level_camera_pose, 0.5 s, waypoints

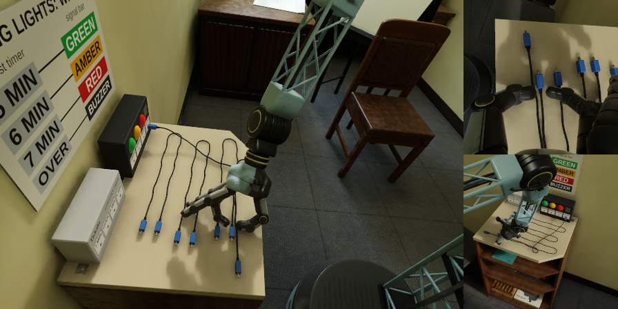R 71 620 343, -23 81 -54, -97 -15 18, 16, tips 0 -20 156, 30 124 157, 0 19 160, -30 122 159. Camera 628, 8 71 70, 99 -11 0
R518655336477581446403485518016t500500500i500500500m500500500r500500500

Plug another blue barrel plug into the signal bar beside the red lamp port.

R518655336477581446403485518006t500503502m500492500r500503498
